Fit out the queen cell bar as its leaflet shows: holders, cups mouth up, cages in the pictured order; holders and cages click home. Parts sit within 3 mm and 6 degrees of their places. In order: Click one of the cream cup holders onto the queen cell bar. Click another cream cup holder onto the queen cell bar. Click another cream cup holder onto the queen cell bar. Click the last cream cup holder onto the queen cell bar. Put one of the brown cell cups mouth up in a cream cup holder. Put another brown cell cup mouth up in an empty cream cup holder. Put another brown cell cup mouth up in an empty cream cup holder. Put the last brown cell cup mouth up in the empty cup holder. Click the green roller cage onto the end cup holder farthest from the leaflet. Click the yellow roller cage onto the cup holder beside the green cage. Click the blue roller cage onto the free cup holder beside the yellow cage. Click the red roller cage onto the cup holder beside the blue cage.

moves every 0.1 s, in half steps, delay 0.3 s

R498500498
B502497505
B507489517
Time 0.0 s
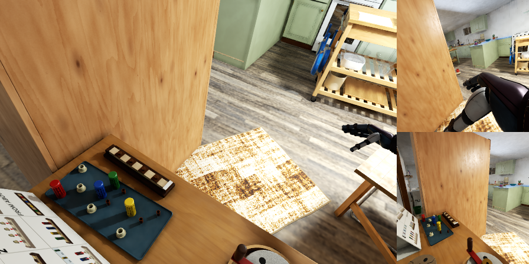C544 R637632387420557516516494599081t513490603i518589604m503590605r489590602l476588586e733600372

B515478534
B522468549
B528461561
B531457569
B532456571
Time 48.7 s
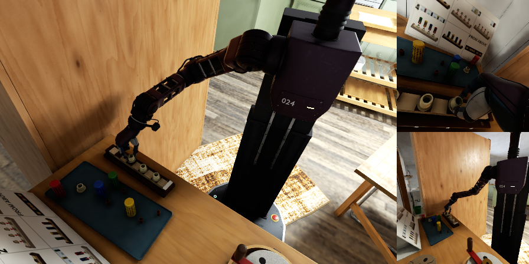C544 R451669387509599485415500448009t513522604i514550606m506538553r492535547l482535543e509619458

R502514498
R502510498
R502510498
hold
hold
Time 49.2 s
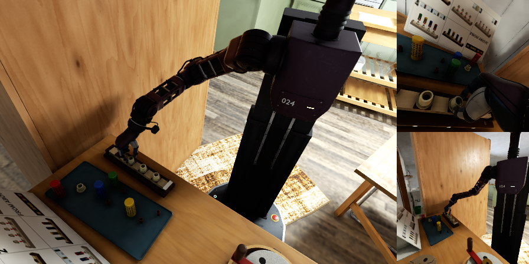C544 R451672387509599485415500448009t513522604i514549606m506538553r492535547l482535543e509620457

hold
R502500498
R502494498
R502494498
hold
R502496496
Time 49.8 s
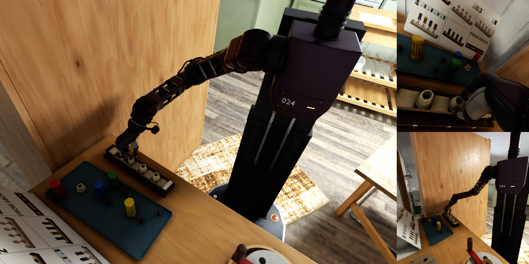C544 R451672387509599485415500448009t513522604i514550606m506538553r492535547l482535543e509621457

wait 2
R502500498t501510498i501491497
Rt500503499i500497499
R502502498t500499500i500501500
Rt500497500i500503500
Rt500495500i500505500
R500498498t500484499i500521499m500498503r500499504l500500502
R500490498496504498500t500485500m500497505r500499503l500499502
R496482496492506497500t500492500i500514500m499500506r500499506l500498505
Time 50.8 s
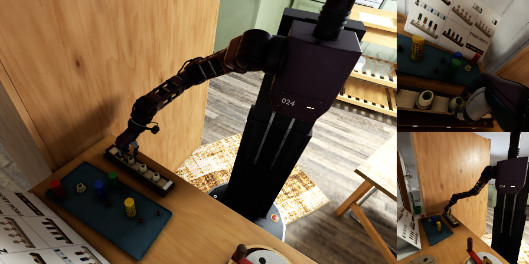C544 R451672387509599485415500448012t512520604i513551606m506538553r492535547l482535543e509621457

R483472488485512492500m499500505l500499503
R465468478481518488500m500501505r500500504
R446472470474522487500l500500501
R438484462470524487500m500500502l500500501
R431494459469526489500r500500501
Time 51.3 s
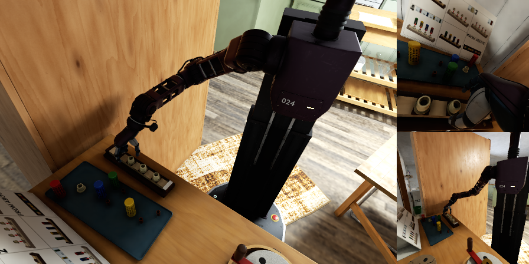C544 R449669386511597480413499451035t512507604i513571605m505537559r492534553l482533547e509620457

R433504459469526489500l501500502
R433510459469526491500
R435514461469526493500
R435520461467526495500
R438524462467524495500
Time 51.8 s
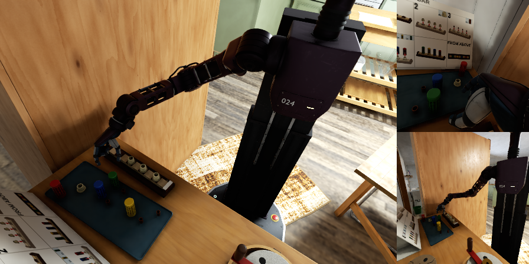C544 R434665376515588454405500470034t512508604i513571606m505537562r492534555l482533548e502624447

R446528466470522497500
R459530470476520499500
R476526480484516500500
R489518491490510501500
R498512498
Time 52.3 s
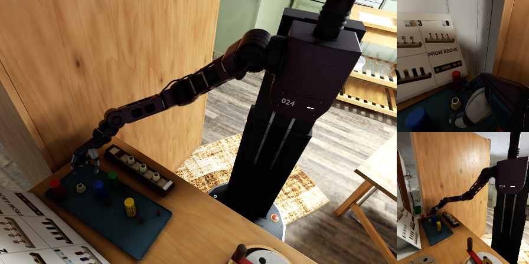C544 R418669366508571430401500489034t512508604i513571606m505537562r492534555l482533549e497629430

R500506500
hold
hold
hold
hold
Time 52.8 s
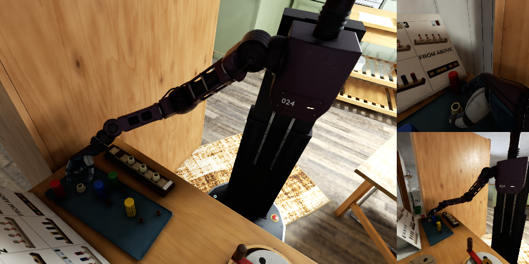C544 R414674364502564423400500497034t512508604i513571606m505537562r492534555l482533549e497631423

hold
R504498500
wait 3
R502500496t500505500i499496500
R503506490
R504516485t500505500i500497500
R504524483t500504500i500495500
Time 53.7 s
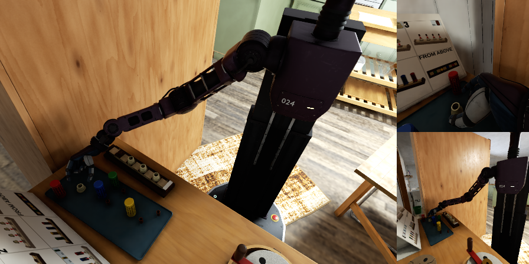C544 R414674364502565424400500497034t512508604i513571606m505537562r492534555l482533549e497631423

R503524488t500504500i500494500
R503518494498500500500t500504500
R504508498t500504500i500493500
Rt500504500i500493500
R502498500t500504500i500493500
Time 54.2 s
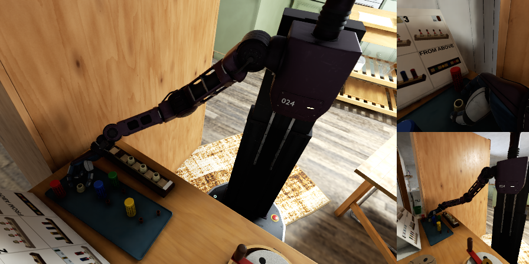C544 R414678361502565424400500497024t513514604i512565606m505537562r492534555l482533549e496632419

Rt500504500i500493500
Rt500504500i501493500
Rt500505500i501493500
Rt500505500i501493500
Rt500503499i500495498
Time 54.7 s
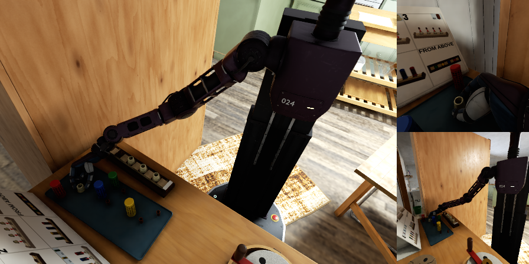C544 R414679361502564423400500497014t513520605i513555606m505537562r492534555l482533549e497632418

R507490505t500507498i501491496m500500499r500500499l500500499
R514482517t501512497i502487495m500500497r500500497l500500498
R528472539t501514497
R545466560t502514496m500500497l500500498
R558464576m500500497r500500498l500500498
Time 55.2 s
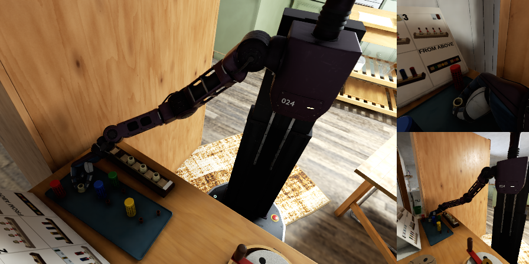C544 R414679361502564423400500497010t512521605i513550606m505537562r492534555l482533549e497632418

R565466584r500500498
R570470589
R568474587500500500500t501512497i502487495m500500497r500500498l500501498
R561482580
R551490567
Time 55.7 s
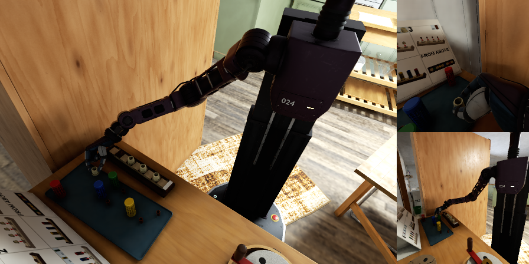C544 R425672376502564423400500497009t513522604i513550606m505537557r492534552l482533546e507633439

R537498546m500500498r500500498l500501498
R521502526
R509504511
Ri502488496m500501499r499501499
hold
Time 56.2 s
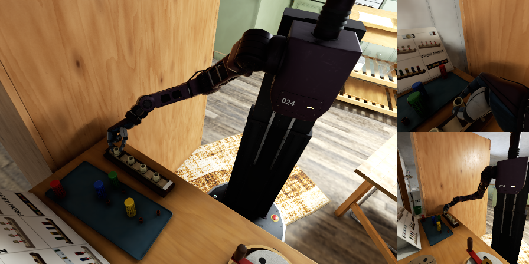C544 R438668394502564423400500498009t513522604i513550605m505537554r492534549l482534544e522630455

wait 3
Rr500501499
R502500496
hold
R502500496
hold
hold
